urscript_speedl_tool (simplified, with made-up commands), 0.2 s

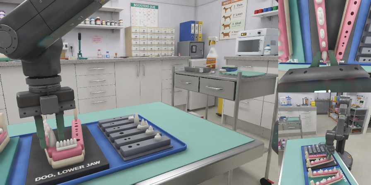R -209 197 404, 0 100 0, 83 0 55, 28. Base. Camera 269, 0 21 98, 100 2 0

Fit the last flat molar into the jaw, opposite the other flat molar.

speedl(in_tool([-0.001, 0.001, -0.111, 0.00, 0.00, 0.00]), a=5)
rq_move(190)
set_base([0.000, 0.000, 0.00])
